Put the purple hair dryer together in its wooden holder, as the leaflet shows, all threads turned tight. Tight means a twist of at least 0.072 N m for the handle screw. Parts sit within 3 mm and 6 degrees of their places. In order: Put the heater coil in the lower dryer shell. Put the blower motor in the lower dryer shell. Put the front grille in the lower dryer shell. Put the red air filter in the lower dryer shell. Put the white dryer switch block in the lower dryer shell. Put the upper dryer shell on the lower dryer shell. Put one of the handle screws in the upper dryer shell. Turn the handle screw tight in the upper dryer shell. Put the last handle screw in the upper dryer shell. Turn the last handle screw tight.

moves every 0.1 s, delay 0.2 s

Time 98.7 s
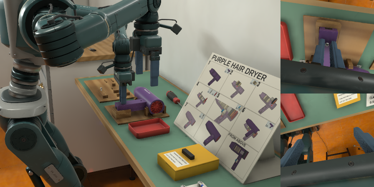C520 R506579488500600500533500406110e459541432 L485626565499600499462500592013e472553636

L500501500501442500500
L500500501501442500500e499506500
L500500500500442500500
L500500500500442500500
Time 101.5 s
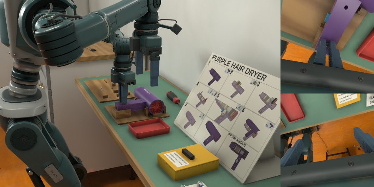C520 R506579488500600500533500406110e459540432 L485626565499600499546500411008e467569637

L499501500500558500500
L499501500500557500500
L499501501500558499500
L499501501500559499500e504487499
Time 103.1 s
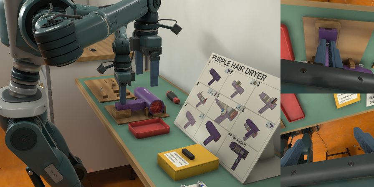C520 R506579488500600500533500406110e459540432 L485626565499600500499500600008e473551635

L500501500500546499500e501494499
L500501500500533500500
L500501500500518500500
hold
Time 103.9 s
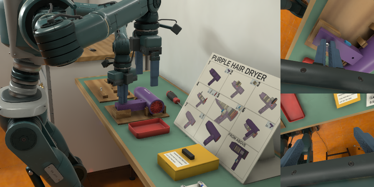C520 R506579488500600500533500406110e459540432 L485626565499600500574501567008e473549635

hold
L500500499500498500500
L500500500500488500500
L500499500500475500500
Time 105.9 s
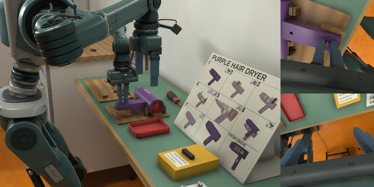C520 R506579488500600500533500406110e459540432 L485626565499600500422499437013e470561637

L500501500500442500500e497511500
L500500500500442500500
L500500500500442501500
L500500500500441501500e496511499
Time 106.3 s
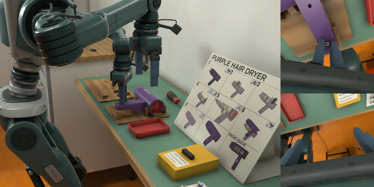C520 R506579488500600500533500406110e459540432 L485626565499600500498500400013e469566637

L500500501501441500500
L500500501501444500500
L500501500500454500500
L500501500500467500487
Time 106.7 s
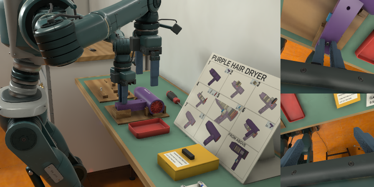C520 R506579488500600500533500406110e459540432 L485626565499600500576501435013e467571637

L500500500500482500500
hold
hold
L500500500500502500500
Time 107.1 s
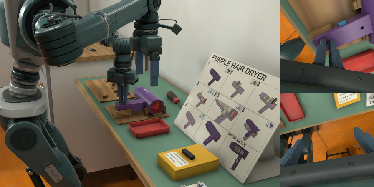C520 R506579488500600500533500406110e459540432 L485626565499600500596501471008e465574636

L500500500500512500500
L500500500500525500500e504491501
L499500500500541500500
L499500500500552500500
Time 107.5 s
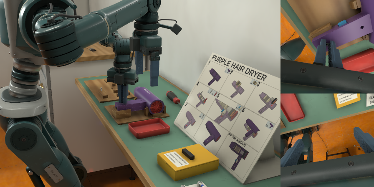C520 R506579488500600500533500406110e459540432 L485626565499600500591501459007e466572637

L499500500500557500500
L499500500500558500500e505486501
L499500500500559500500
L499500500500559500500
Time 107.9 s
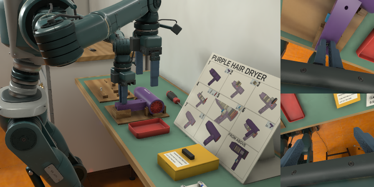C520 R506579488500600500533500406110e459540432 L485626565499600500537500407007e468567637

L499500500500558500500e504487500
L499500500500558500500
L499500501500557500500
L499500501500558500500
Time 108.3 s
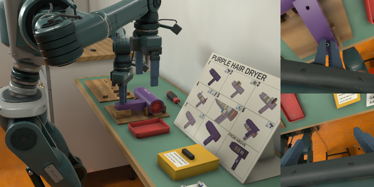C520 R506579488500600500533500406110e459540432 L485626564499600499461499408007e470563637

L499501501501558499500e504488497
L500501501501559499500
L500501501500559500500
L500501501500559500500
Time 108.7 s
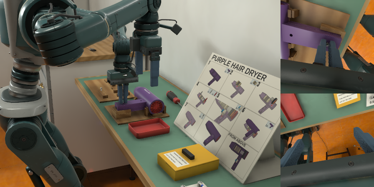C520 R506579488500600500533500406110e459540432 L485626564499600500402499480007e471557636

L500501501500559500500
L500501501501558499500
L500501501500558499500e503488496
L500501501500557500500
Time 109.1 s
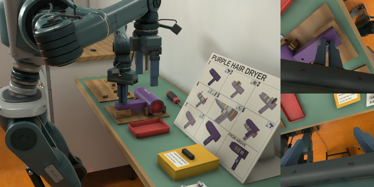C520 R506579488500600500533500406110e459540432 L485626564499600499416499554007e472555636

L500501500500558500500
L500501500500559499500
L500501500500559499500
L500501500500556500500
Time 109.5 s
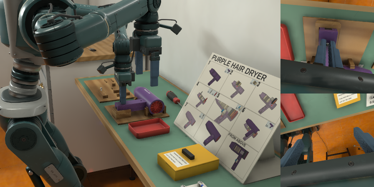C520 R506579488500600500533500406110e459540432 L485626565499600499498501600007e473550635

L500501500500545500500
L500501500500533500500
L500501500500519500500
hold
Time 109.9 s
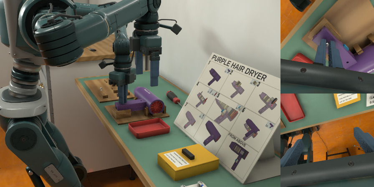C520 R506579488500600500533500406110e459540432 L485626565499600500562501579007e473549635

hold
hold
L500501500500499500510
L500501500500499500505
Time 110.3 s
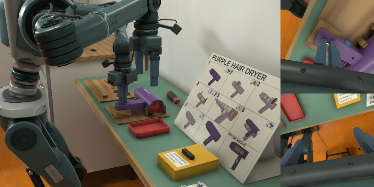C520 R506579488500600500533500406110e459540432 L485626565499600500574501567007e473549635

hold
hold
L500499499500494500500
L500499499500482500500
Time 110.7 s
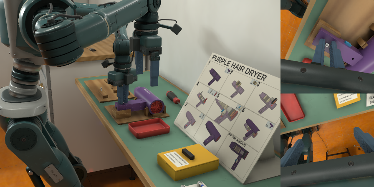C520 R506579488500600500533500406110e459540432 L485626565499600500574501567012e473549635

L500499500500467500500e500499500
L500499500500453500500
L500499500500445500500
L500500500500443500500
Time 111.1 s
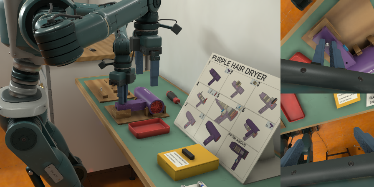C520 R506579488500600500533500406110e459540432 L485626565499600500536501593012e473549635

L500500500500441500500e499506501
L500500500501441501500
L500500500500442501500
L500500500500442500500e499506500
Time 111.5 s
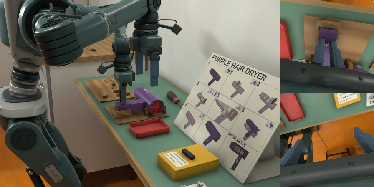C520 R506579488500600500533500406110e459540432 L485626565499600500451500587012e472552636

L500500500500443500500
L500500500500442500500
L500500500500442500500e498507502
L500500500500442501500
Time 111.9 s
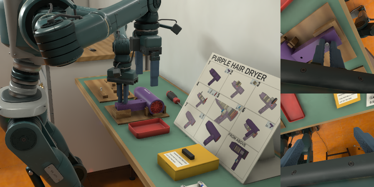C520 R506579488500600500533500406110e459540432 L485626565499600499402499519012e471556636

L500500500500442501500
L500500500501442500500
L500500500500442500500e498508500
L500500500500442500500
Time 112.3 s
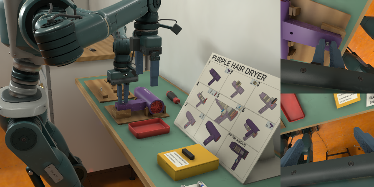C520 R506579488500600500533500406110e459540432 L485626565499600500423499437012e470560637

L500500500500441501500
L500500500500442501500
L500500500500442500500e497509500
L500500500500441500500
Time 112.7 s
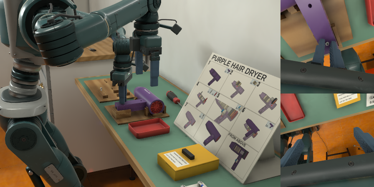C520 R506579488500600500533500406110e459540432 L485626565498600500498500400012e469565637

L500501500500441500500
L500501500500442500500
L500501501500448500500e496511499
L500500500500460500500
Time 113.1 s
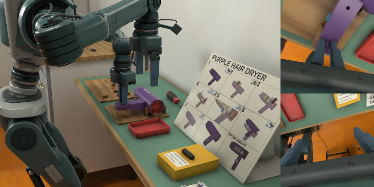C520 R506579488500600500533500406110e459540432 L485626565499600500568500427012e468569637

L500500500500474500488
L500500500500489500500
hold
hold
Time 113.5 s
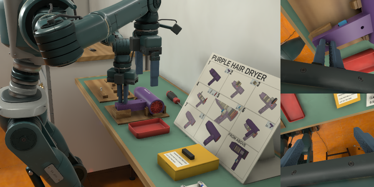C520 R506579488500600500533500406110e459540432 L485626564499600499596501471008e466573637

L500500500500507500500
L500500500500518500500
L500500500500533500500
L500500500500547500500
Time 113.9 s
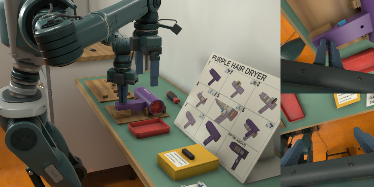C520 R506579488500600500533500406110e459540432 L485626565499600499591500459008e466572637

L500500500500554500500e506484500
L499500500500558500500
L499500500500559499500
L499500500500559499500
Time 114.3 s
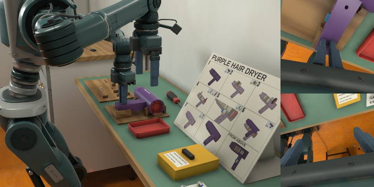C520 R506579488500600500533500406110e459540432 L485626565499600499547500412008e468568637

L500500500501558500500
L500500500501557500500
L500500500500558500500e504487499
L500500500500558500500
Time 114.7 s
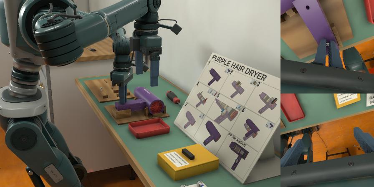C520 R506579488500600500533500406110e459540432 L485626565499600500452499412008e470562637

L500500500500558500500
L500500500500559499500
L500500500500559499500
L500500500500558500500e503489498
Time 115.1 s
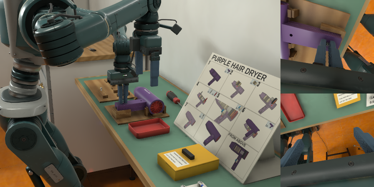C520 R506579488500600500533500406110e459540432 L485626565499600500402499481008e471557636

L500500500500557500500
L499500500500558500500
L499500500500558500500
L500500500500558500500
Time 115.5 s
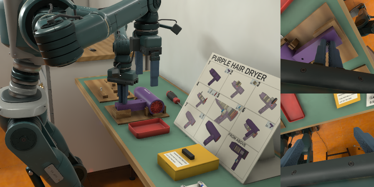C520 R506579488500600500533500406110e459540432 L485626565499600500416499554007e472554636

L500500500500559500500e502491497
L500500500500558499500
L500500500500558499500
L500501500500558500500
